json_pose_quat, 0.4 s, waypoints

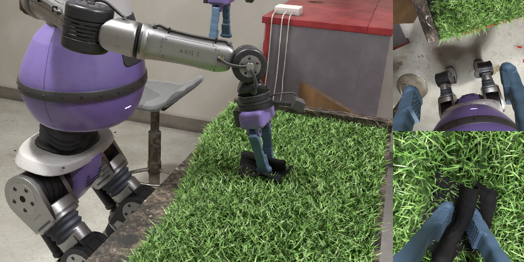R 665 -386 845, 26 -1 -97, -7 -100 0, 15. L 442 -44 1020, 0 0 -100, 0 -100 0, 100. Camera 862 -1368 1303, -31 88 -37, 94 35 4
{"right": {"position": [0.665, -0.386, 0.845], "rotation": [0.002, 0.991, -0.033, 0.131], "gripper": 0.015}, "left": {"position": [0.442, -0.044, 1.020], "rotation": [0.000, 1.000, 0.000, 0.000], "gripper": 0.100}}

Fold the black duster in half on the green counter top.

{"right": {"position": [0.664, -0.386, 0.863], "rotation": [0.021, 0.991, -0.030, 0.128], "gripper": 0.007}, "left": {"position": [0.443, -0.045, 1.020]}}
